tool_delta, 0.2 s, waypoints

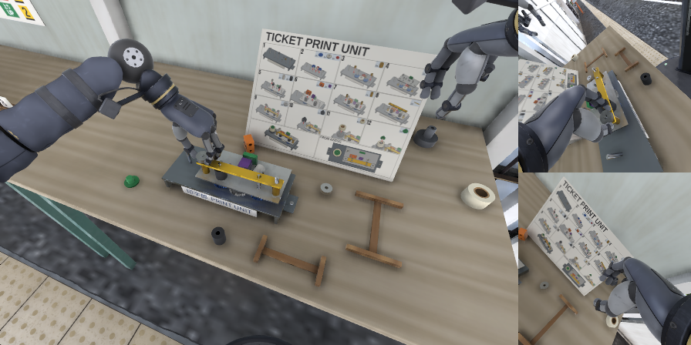R 285 240 347, 0 100 0, 9 0 100, 36, tips 15 21 125, 23 72 125, 6 73 125, -10 40 66, -21 39 59. L -134 411 389, 0 100 -1, -95 0 30, 22, tips 14 -29 124, 24 -65 125, 7 -66 125, -9 -41 58, -21 -40 53. Base. Head 0 50. Camera 1375, -1 77 64, 100 1 0

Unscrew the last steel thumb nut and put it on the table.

R500500500500500500501t500499500m500500500r500500500l500500500 L500502500500499478485t504476492i499511497m499514495r499499499l500499499 B500500500
